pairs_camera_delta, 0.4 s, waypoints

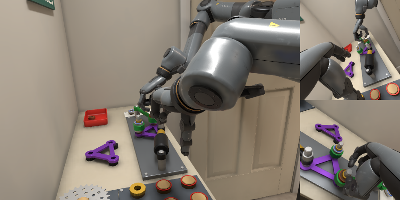R 9 41 860, 8 98 20, -98 11 -18, 10, tips 17 27 108, 26 65 109, 6 43 75, -13 40 67. L 48 63 483, -7 80 59, 37 57 -73, 96, tips 17 13 122, 29 -106 123, 6 -107 125, -13 -40 67. Base. Camera 395, -5 -95 -31

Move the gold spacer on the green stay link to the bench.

R: position x=+1 y=+17 z=+6 rotation rx=-0.1 ry=+0.0 rz=+0.1 grip=-1 thumb thumb_x=+1 thumb_y=+1 thumb_z=+0 index index_x=+0 index_y=+0 index_z=+0 middle middle_x=+0 middle_y=+0 middle_z=+0 ring ring_x=+0 ring_y=+0 ring_z=-1 | L: position x=-1 y=+0 z=+0 rotation rx=-0.2 ry=-0.7 rz=-0.5 thumb thumb_x=+0 thumb_y=+0 thumb_z=+0 index index_x=+0 index_y=+0 index_z=+0 middle middle_x=+0 middle_y=+0 middle_z=+0 ring ring_x=+0 ring_y=+0 ring_z=+0 | base forward=+0 left=+0 turn_left=+0.0
